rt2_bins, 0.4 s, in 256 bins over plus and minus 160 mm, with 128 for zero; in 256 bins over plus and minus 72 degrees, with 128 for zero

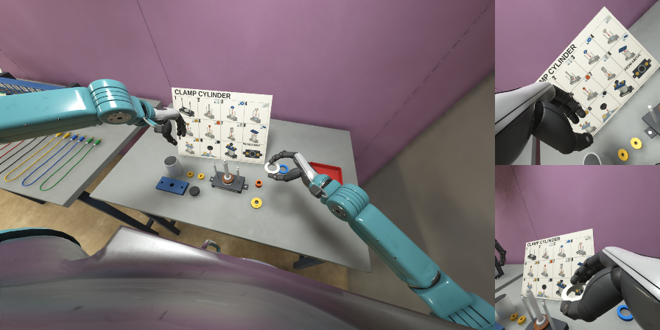R 414 13 201, 2 87 -50, 98 8 18, 36, tips 15 21 124, 21 66 124, 4 78 126. L 432 344 238, 0 0 -100, -100 0 0, 27, tips 15 -26 124, 24 -68 125, 6 -68 126. Base. Head 14 54. Camera 102 18 634, 57 14 -81, 25 -97 0

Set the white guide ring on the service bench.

0 126 96 68 128 128 128 199 128 128 128 128 128 128 128 128 128 128 128 128 128 128 128 182 128 128 128 128 128 128 128 128 128 128 128 128 128 128
